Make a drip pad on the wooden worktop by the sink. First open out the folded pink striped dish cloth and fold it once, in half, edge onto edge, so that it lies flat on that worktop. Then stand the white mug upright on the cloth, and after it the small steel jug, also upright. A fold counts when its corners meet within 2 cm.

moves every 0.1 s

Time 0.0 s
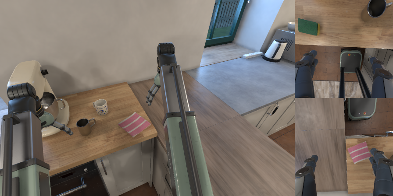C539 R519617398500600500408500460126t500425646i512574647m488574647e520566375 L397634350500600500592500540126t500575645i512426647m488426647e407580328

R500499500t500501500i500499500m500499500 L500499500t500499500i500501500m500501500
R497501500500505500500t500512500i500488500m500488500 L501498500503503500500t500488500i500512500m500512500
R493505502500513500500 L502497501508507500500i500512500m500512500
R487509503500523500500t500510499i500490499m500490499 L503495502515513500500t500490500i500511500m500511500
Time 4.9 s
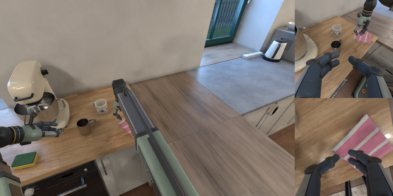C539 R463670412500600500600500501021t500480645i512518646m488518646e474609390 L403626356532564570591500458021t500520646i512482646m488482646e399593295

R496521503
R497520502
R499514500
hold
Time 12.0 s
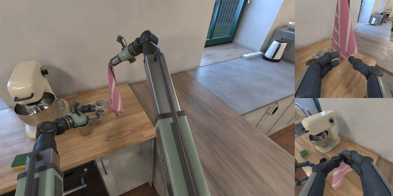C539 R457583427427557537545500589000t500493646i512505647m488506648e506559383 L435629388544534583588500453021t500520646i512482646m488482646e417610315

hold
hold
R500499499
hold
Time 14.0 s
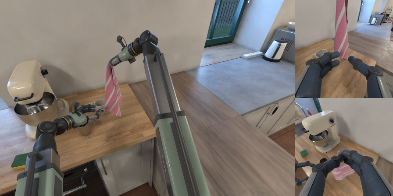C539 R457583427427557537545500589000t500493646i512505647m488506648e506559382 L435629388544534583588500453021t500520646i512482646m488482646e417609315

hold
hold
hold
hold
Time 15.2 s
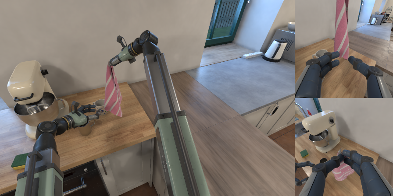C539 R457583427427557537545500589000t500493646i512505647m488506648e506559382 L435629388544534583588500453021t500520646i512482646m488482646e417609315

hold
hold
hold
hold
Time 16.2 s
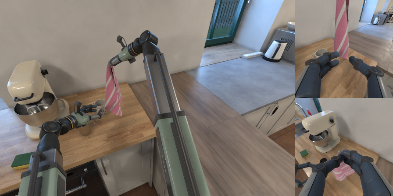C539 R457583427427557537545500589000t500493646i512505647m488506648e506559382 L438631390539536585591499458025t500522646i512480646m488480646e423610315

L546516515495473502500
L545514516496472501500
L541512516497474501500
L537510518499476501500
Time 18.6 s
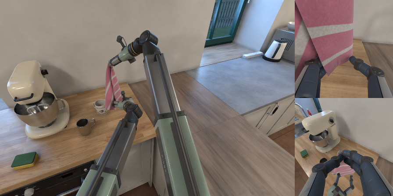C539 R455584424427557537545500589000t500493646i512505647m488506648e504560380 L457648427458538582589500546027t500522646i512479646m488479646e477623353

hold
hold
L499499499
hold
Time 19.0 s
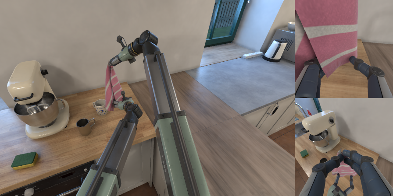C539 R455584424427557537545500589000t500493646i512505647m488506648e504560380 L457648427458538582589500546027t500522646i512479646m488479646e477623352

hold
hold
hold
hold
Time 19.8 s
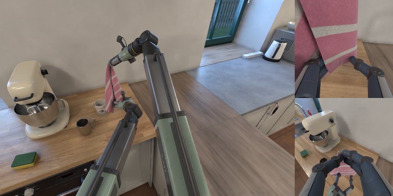C539 R455584424427557537545500589000t500493646i512505647m488506648e504560380 L457648427458538582589500546027t500522646i512479646m488479646e477623352

hold
hold
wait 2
L499498495t500499500
L499497490t500494498i500503499m500503499
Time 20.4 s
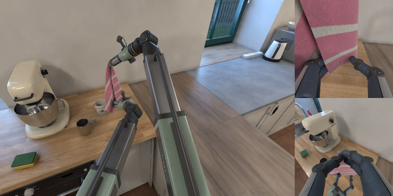C539 R455584425427557537545500589000t500493646i512505647m488506648e504560380 L457648427458538582589500546026t500522646i512479646m488479646e477623352

L499497487t500490497i500507498m500507498
L499497487t500487495i500510497m500510497
L499498490
Lt500495499i500505499m500505499
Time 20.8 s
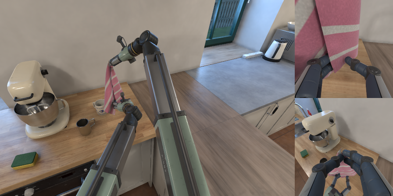C539 R455584425427557537545500589000t500493646i512505647m488506648e504560380 L457648423458538582589500546005t500510641i512487644m488487644e477623348

Lt500501502i500501501m500501501
Lt500501502i500501501m500501501
L499499500t500496499i500504499m500504499
Lt500494498i500505499m500506499
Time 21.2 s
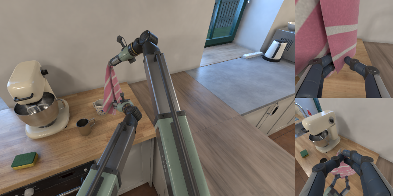C539 R455584424427557537545500589000t500493646i512505647m488506648e504560380 L457647422458538582589500546002t500509642i512489644m488489644e477623348

Lt500494498i500505499m500505499
Lt500496499i500504499m500504499
Lt500496499i500504499m500504499
Li500504499
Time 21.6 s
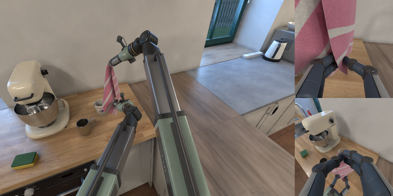C539 R455584424427557537545500589000t500493646i512505647m488506648e504560380 L456647422458538582589500546000t500505642i512492644m488493644e477623348

Lt500495499
Lt500495498i500505499m500505499
hold
Lt500494498i500506498m500506498
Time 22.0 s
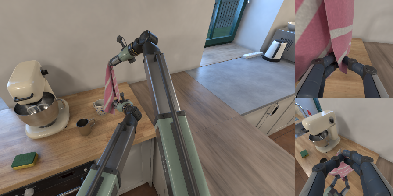C539 R455584425427557537545500589000t500493646i512505647m488506648e504560380 L457647422458538582589500546000t500505642i512493645m488493645e477623348

hold
Li500506498m500506498
Lt500493497
R502500501 L500496497499501500500i500507498
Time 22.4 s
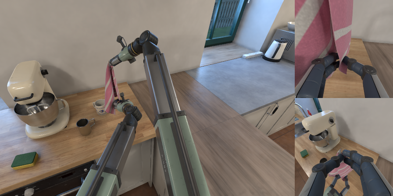C539 R455584425427557537545500589000t500493646i512505647m488506648e504560380 L456647422458538582589500546000t500505643i512493645m488493645e477623348

R511504506500499501500 L502486489493505501500m500507497
R522509513501498502500 L503474479486510502500i500507497
R533514520501496503500 L505463471480515502500
R538517522501496503500 L505458467477518503500i500507497
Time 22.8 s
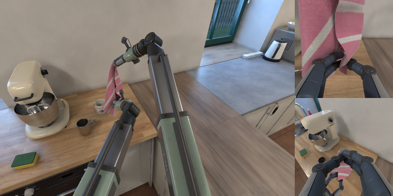C539 R460587428425556536543500590000t500493646i512505647m488506648e509563383 L457641417464547580592507538000t500505643i512493645m488493645e474613344

R537518519501496503500 L503458469476521504500
R532518514501496504500 L499461475477522505500
R527517507501496504500 L494465482478524507500
R523516503501496503500 L491467487479525508500
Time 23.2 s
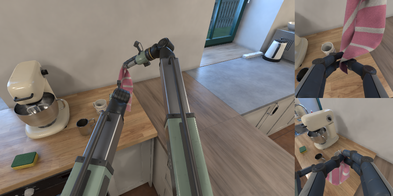C539 R472593433421552533539501592000t500493646i512505647m488506648e521569390 L458629408479566572598518512000t500505643i512493645m488493645e467593340

R521516500501496503500 L489469489480526509500
R520516499501495503500 L488469490480526509500
R520516498501495504500 L488470491481526509500
R521516498501495504500 L488470492481526509500
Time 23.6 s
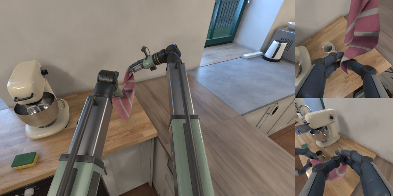C539 R479598433418549529534501594000t500493646i512505647m488506647e529576392 L455619405491580560594527478000t500505643i512494645m488493645e458578344

R520516498501496504500 L488470492481526509500
R518516497501496503500t500513494i500491496m500490495 L488470492482526510500
R513516493501496503500t500506496i500498498m500497497 L489472494485526511500
R508516488501496503500t500493499i500509500m500508499 L490475497490527512500
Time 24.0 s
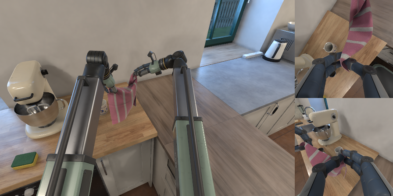C539 R485604432414545525529502596000t500493646i512505647m488507647e535583392 L451610402497590544579529446000t500504643i512494645m488493645e452565351

R503516483501496503500t500486500i500515500m500514500 L491476500495528513500
R500516480501496503500t500484500i500516500m500515500 L491478501497529513500
R498515479501496503500t500490500i500510500m500509500 L491478502499530513500
R498516479501496503500t500496500 L491477502499530513500
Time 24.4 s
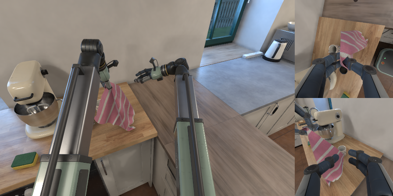C539 R485609426412541522525501597025t500478645i512520646m488520646e537589388 L448603402498591541553536423000t500504643i512494645m488493645e449557354

R498516479501496503500 L492478502499531513500
R498516478501496503500 L492478502499530513500
R498517478501496503500 L492478502500530513500
R498517478501496503500 L492478502500530513500
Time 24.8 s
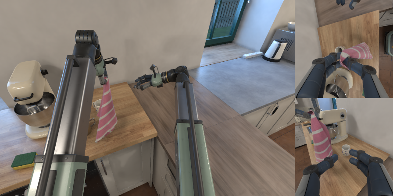C539 R485615419409538519521501598027t500477645i512521646m488521646e538596383 L446596403498591541517540410000t500504643i512494645m488493645e447551356

R498516480501496503500 L492479502500531514500
R498515481 L493481502500530514500
R498512484500497502500 L494485502501530514500
R499511486 L496489502501529515500
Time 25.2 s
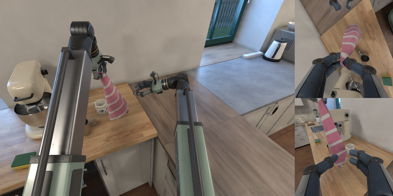C539 R484620413408535516517501599027t500477645i512521646m488521646e538602378 L444589404498591541479540411000t500504643i512494645m488493645e445546356

R500511487500498502500 L497492502502529515500
R500511488 L498493503502529515500
R500510487501498501500 L497493503502529515500t500493497
R499510488501498501500 L497493503502529515500
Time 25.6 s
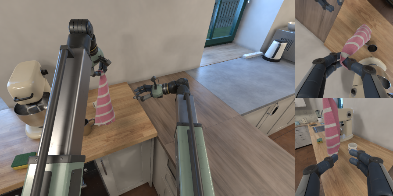C539 R484624409407533514515501599027t500477645i512521646m488521646e539606375 L443587405497590544445535424000t500504643i512494645m488493645e445544356

R499510488 L497493502502529516500
R500510488500498501500 L497493502503529515500m500507497
R500510488500498501500 L497493502503529515500
R500510488 L497493502502528514500
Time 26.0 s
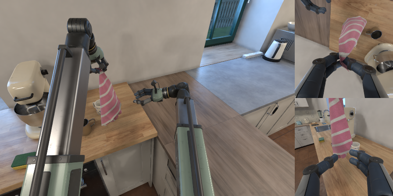C539 R484628405406532512513500599027t500477645i512521646m488521646e539609373 L442585406497588548418525448000t500504643i512494645m488493645e444544355

R500509490500499501500 L498494502502524513500
R500507492500499501500 L498495501501520510500
L499497501501512506500
hold
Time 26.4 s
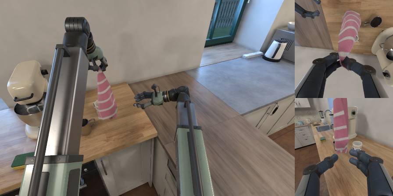C539 R484630402406531511512500599027t500477645i512521646m488521646e539612370 L441584407498587550406515471000t500504643i512495645m488493645e443543354

L500499500500502501500
hold
hold
hold
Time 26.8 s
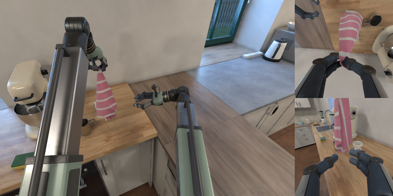C539 R484631402405531511511500599027t500477645i512521646m488521646e539612371 L441584407498587550405514472000t500504643i512495645m488493645e444543354

hold
hold
hold
hold
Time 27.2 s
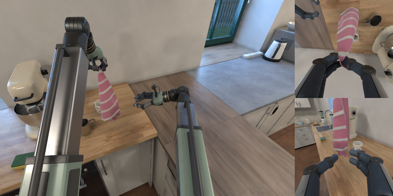C539 R484631402405531511511500599027t500477645i512521646m488521646e539612371 L441584407498587550405514472000t500504643i512495645m488493645e444543354

hold
hold
hold
hold
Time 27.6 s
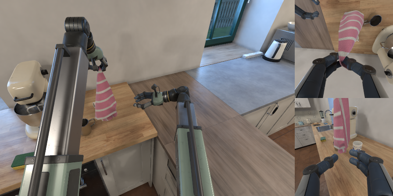C539 R484631402405531511511500599027t500477645i512521646m488521646e539612371 L441584407498587550405514472000t500504643i512495645m488493645e444543354

hold
hold
hold
R497500497500499500500 L499499499500507504500
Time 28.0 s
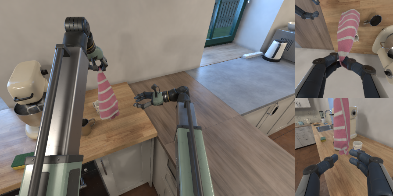C539 R484631402405531511511500599027t500477645i512521646m488521646e539612371 L441584407498587550405514472000t500504643i512495645m488493645e444543354

R494502494 L499499499500514508500
R492504492500498500500 L499499500500521512500
R490505491500497500500 L499499500500525515500
R490505490500497500500 L499499500499527516500
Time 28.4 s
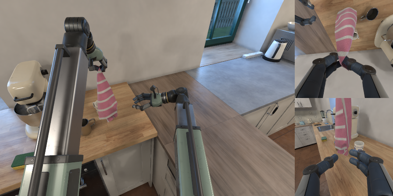C539 R482632400405531509510500600027t500477645i512521646m488521646e538613370 L441584407498586550400503491000t500504643i512495645m488493645e443543354

R489505490500497500500 L500499499499528516500
R489505490500497500500 L500499499499528516500
R490505490500497500500 L500499499499528516500
R490505490500497500500 L499499500499528516500
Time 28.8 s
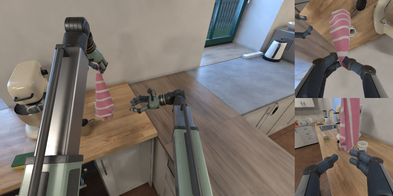C539 R479634397405531506506500600027t500477645i512521646m488521646e535615368 L441584407498587550404484523000t500504643i512495645m488493645e444543354

R490505490500497500500 L499499500499528516500
R490505491500497500500 L499499500499527516500
R490505491500497500500 L500499499500526515500
R491504492 L500499499500523514500
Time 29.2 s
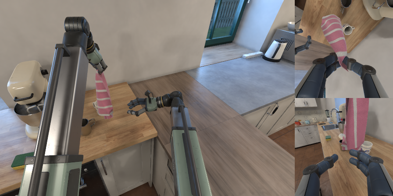C539 R476636394405531503503500600027t500477645i512521646m488521646e532617367 L441584407498587550420469551000t500504643i512495645m488493645e443543354

R493503493500498500500 L500499499500520511500
L500499500500513507500
Lt500493497
hold
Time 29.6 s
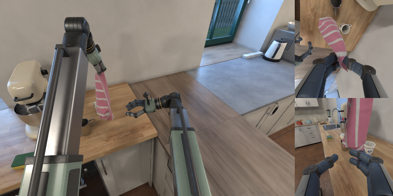C539 R474637392405531501501500600027t500477645i512521646m488521646e531618366 L441584407498586550434461564000t500504643i512495645m488493645e443543354

R499499499
L499499499i500506497m500508497
hold
hold
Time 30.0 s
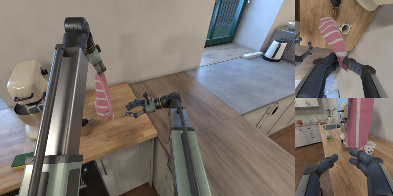C539 R474637392405531501501500600027t500477645i512521646m488521646e531618366 L441584407498586550434461564000t500503643i512495645m488493645e443543354

hold
hold
hold
hold
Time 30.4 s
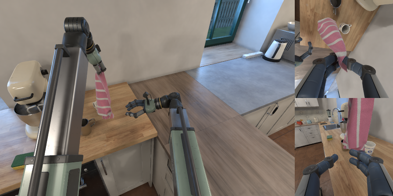C539 R474637392405531501501500600027t500477645i512521646m488521646e531618366 L441584407498586550434461564000t500503643i512495645m488493645e443543354

hold
hold
hold
hold
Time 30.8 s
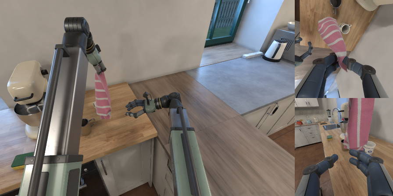C539 R474637392405531501501500600027t500477645i512521646m488521646e531618366 L441584407498586550434461564000t500503643i512495645m488493645e443543354

hold
hold
hold
hold
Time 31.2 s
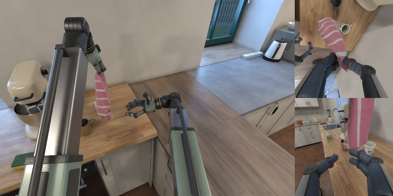C539 R474637392405531501501500600027t500477645i512521646m488521646e531618366 L441584407498586550434461564000t500503643i512495645m488493645e443543354

R487502505500495499500
R474506510501491498500
R464508513501488497500
R462508513501489497500
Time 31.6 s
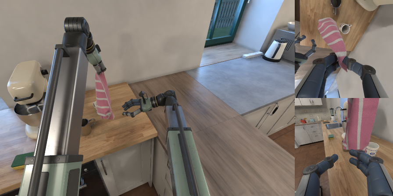C539 R468638394406532494493500600027t500477645i512521646m488521646e525618373 L441584407498586550434461564000t500503643i512495645m488493645e443543354

R467505508500492498500
R472503502500495499500
R476502497
R477501495
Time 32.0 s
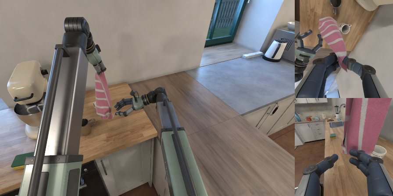C539 R458640396407534487486500599027t500477645i512521646m488521646e517619379 L441584407498586550434461564000t500503643i512495645m488493645e443543354

R477500494
R477500494500500500500
R478500494
R479500494
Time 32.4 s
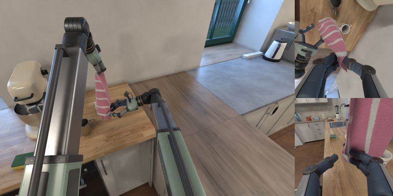C539 R450641394407534486485500599027t500477645i512521646m488521646e510619378 L441584407498586550434461564000t500503643i512495645m488493645e443543354

R486500496
hold
hold
hold
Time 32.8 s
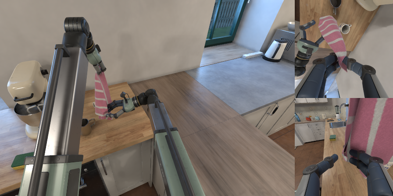C539 R449640396407534486486500599027t500477645i512521646m488521646e510618379 L443583409498586550434461565000t500503643i512495645m488493645e445542357

hold
hold
hold
hold
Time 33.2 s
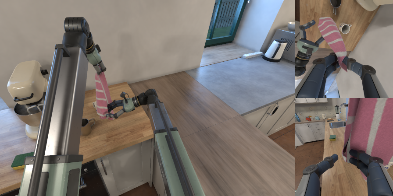C539 R447641393407534486486500599027t500477645i512521646m488521646e508619377 L441584407498586550434461564000t500503643i512495645m488493645e443543354

hold
hold
hold
hold
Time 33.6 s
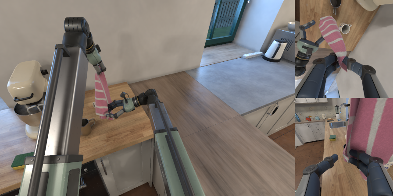C539 R447641393407534486486500599027t500477645i512521646m488521646e508619377 L441584407498586550434461564000t500503643i512495645m488493645e443543354

hold
hold
hold
R499499498t500505500i500496500m500496500
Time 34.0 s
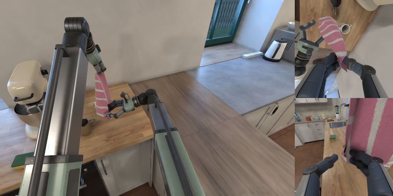C539 R447641393407534486486500599027t500477645i512521646m488521646e508619377 L441584407498586550434461564000t500503643i512495645m488493645e443543354

R499499497i500495500
R497499496t500505500m500495500
R497499495t500501500i500499500m500499500
R495499496t500504499i500497499m500497499
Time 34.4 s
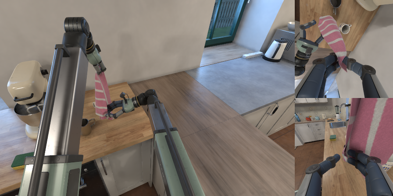C539 R446641392407534486486500599018t500482645i512517646m488517646e507619376 L441584407498586550434461564000t500503643i512495645m488493645e443543354

R494499496t500502500i500498500m500498500
R493499497t500503499i500498499m500498499
R493499498t500507498i500495499m500495499
R494499498t500501500i500499500m500499500
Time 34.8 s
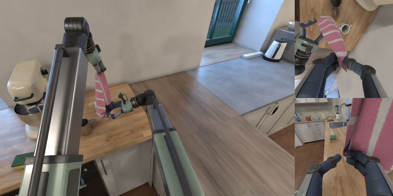C539 R444641391407534486485500599011t500486644i512514646m488514646e506619375 L441584407498586550434461564000t500503643i512495645m488493645e443543354

Rt500504499i500497500m500497500
Rt500496501i500502501m500502501
R500499500
hold
